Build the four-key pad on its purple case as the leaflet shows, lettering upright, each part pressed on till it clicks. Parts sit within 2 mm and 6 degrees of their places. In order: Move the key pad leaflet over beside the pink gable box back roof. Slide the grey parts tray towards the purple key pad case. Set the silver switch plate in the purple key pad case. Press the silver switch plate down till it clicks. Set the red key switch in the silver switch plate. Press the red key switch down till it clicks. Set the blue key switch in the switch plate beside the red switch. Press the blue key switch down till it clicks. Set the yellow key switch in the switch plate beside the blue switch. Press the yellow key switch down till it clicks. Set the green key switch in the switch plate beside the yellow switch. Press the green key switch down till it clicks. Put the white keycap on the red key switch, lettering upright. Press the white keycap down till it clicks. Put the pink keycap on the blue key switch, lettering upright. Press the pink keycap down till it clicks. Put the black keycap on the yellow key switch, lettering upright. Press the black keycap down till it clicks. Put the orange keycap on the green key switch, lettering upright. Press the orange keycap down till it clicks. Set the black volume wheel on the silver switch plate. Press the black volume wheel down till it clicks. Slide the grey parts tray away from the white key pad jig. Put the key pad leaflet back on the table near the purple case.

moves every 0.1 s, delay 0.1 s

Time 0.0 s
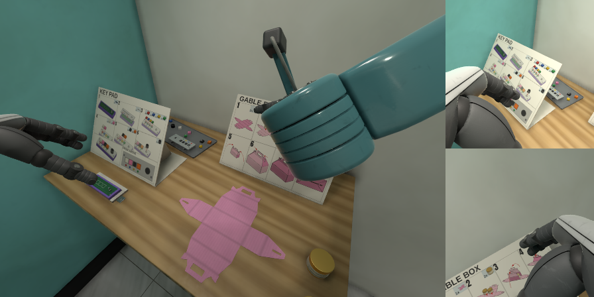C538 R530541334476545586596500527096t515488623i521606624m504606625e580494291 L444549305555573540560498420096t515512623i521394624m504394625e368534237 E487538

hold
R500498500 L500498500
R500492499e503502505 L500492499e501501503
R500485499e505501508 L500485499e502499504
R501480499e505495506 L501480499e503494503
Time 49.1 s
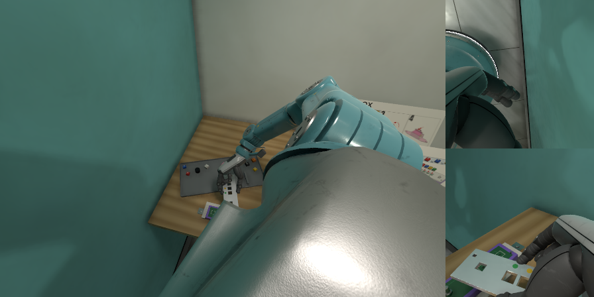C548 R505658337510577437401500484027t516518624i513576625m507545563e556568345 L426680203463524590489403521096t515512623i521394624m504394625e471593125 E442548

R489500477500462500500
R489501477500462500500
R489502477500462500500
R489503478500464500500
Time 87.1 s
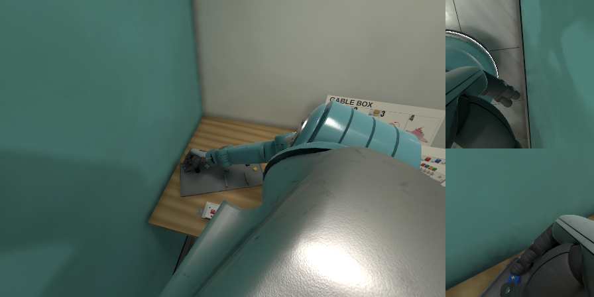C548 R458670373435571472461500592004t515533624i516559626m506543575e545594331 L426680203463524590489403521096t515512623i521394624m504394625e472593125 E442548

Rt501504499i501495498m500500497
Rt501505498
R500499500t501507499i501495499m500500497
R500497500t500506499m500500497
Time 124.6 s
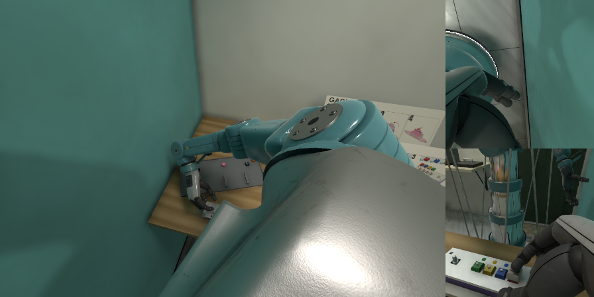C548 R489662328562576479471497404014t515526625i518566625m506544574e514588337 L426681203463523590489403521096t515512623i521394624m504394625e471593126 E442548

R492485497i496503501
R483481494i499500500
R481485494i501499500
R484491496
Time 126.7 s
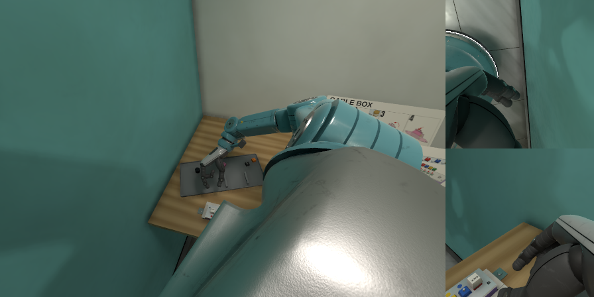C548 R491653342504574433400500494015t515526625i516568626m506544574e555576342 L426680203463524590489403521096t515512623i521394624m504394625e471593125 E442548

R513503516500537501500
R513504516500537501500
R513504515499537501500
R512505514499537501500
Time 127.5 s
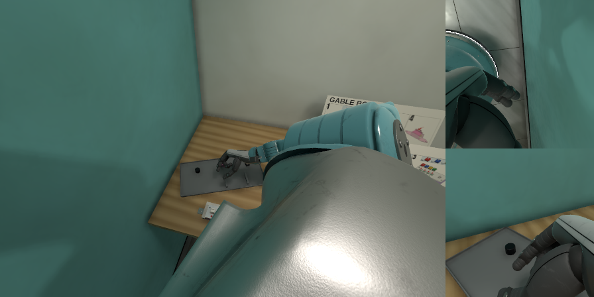C548 R499656357440573466450500587015t515526625i516568626m506544574e582572323 L426680203463524590489403521096t515512623i521394624m504394625e471593125 E442548

R510505513500537501500
R509506513501538501500e486551428
R508506513501538501500e468553429
R506506513501537501500e450551433
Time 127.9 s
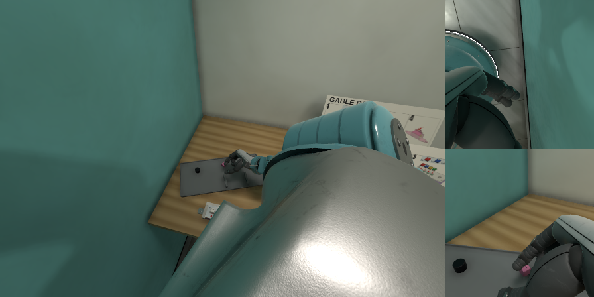C548 R504658364431572502503500600015t515526625i516568626m506544574e583590296 L426680203463524590489403521096t515512623i521394624m504394625e471593125 E442548

R504507511501535501500e438545443
R503508509501531501500e437534458
R501507506501523501500e453521477
R498505504501515500500e472510491
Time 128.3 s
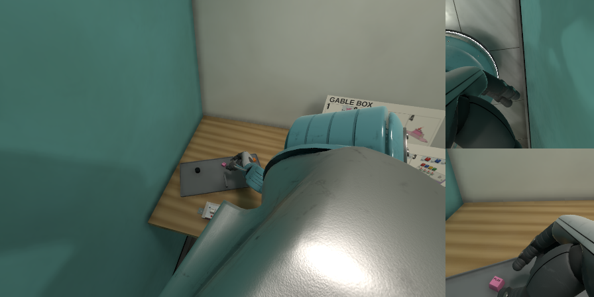C548 R508660371440571536552500586015t515526625i516568626m506544574e562608273 L426680203463524590489403521096t515512623i521394624m504394625e472593125 E442548

R497502502500507500500e486505498
R497500501500502500500
hold
R499500500
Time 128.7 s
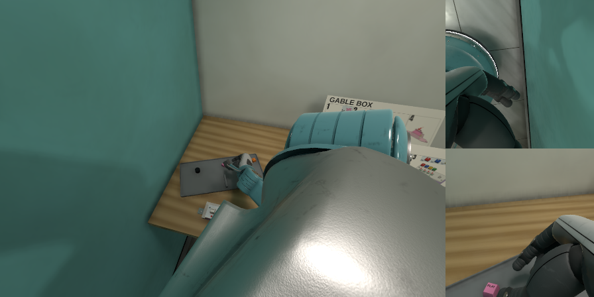C548 R508662372445571544563500578015t515526625i516568626m506544574e554611271 L426680203463524590489403521096t515512623i521394624m504394625e472593125 E442548

R499501500
R496503503e500501506
R491505507500499500500e499502512
R488508510500498500500e498502518
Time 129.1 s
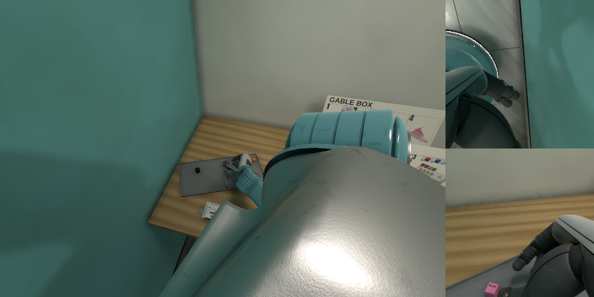C548 R507662373445571544563500578015t515526625i516568626m506544574e554611271 L426680203463524590489403521096t515512623i521394624m504394625e471593125 E442548

R487511511e498502521
R488514510500498500500e498501520
R491515507e498501517
R495511504e500500512
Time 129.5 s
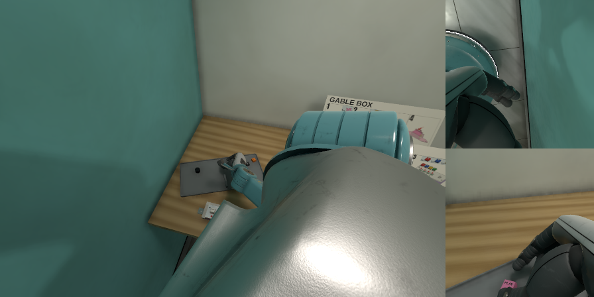C548 R502667377444571543561500579015t515526625i516568626m506544574e553612279 L426680203463524590489403521096t515512623i521394624m504394625e472593125 E442548

R499508502e501499507
Re501499503
R500501500
R500500500500499500500
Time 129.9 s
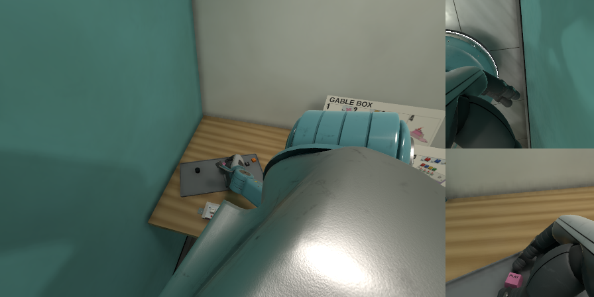C548 R501671378444571543560500580015t515526625i516568626m506544574e553612283 L426680203463524590489403521096t515512623i521394624m504394625e471593125 E442548

hold
hold
Rt500504500i500495500
Rt500506500i500493500
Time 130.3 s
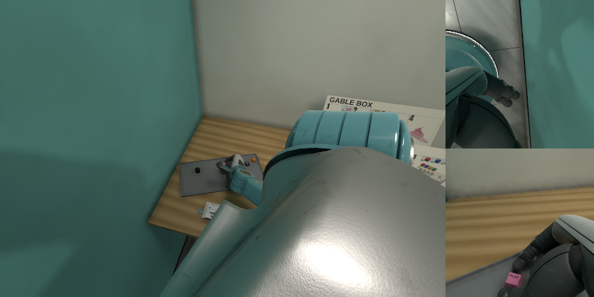C548 R501671378443571542560500580015t515526625i516568626m506544574e553612283 L426680203463524590489403521096t515512623i521394624m504394625e471593125 E442548

Ri500493500
Rt500505500i501493500
Rt500505500i501493500
Rt500501499i500496499
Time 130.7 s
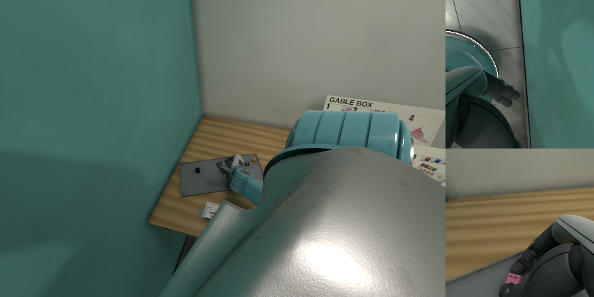C548 R501671378443571542560500580006t516532625i516561626m506544574e553612283 L426680203463524590489403521096t515512623i521394624m504394625e471593125 E442548

Rt500505498i500493497m500500499
Rt500507498i501493497m500500497
Rt500509498
R500498500m500500497
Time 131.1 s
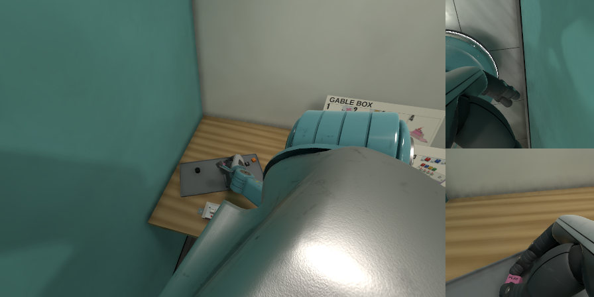C548 R501671378443571542560500580005t515532625i516558626m506544573e553612283 L426680203463524590489403521096t515512623i521394624m504394625e471593125 E442548

R500495500i501493498m500500497e506498504
R500491500m500500497e510496506
R500489498t501507498m500500497e512495505
R499486488500498500500i501492498m500500497e516494497
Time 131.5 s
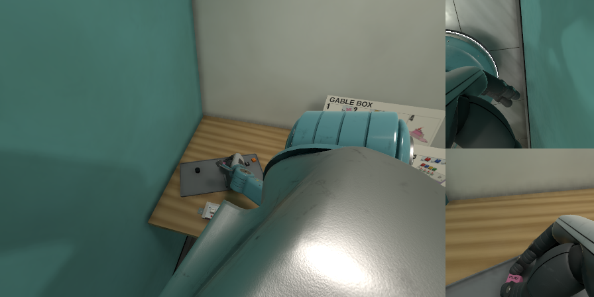C548 R501669378443571542560500580004t515533625i516559626m506544569e556611284 L426680203463524590489403521096t515512623i521394624m504394625e472593125 E442548

R498483475500495500500m500500497e520492487
R497483461500492500500e525488477
R496485450500490500500e530483478
R495489444500489500500e530481477
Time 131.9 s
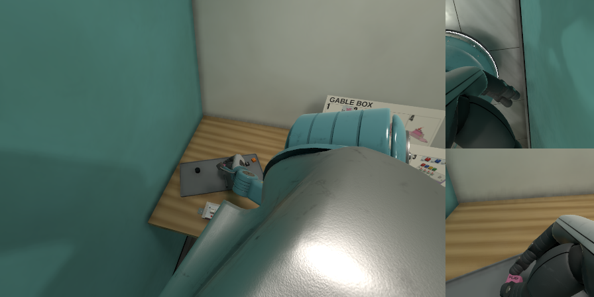C548 R500662368441571538554500584004t515532624i516559626m507544565e564607280 L426680203463524590489403521096t515512623i521394624m504394625e471593125 E442548

R495492443500489501500e528480480
R495496443500489501500e524481482
R495500444500489500500e520482485
R495503447500489500500e514485483
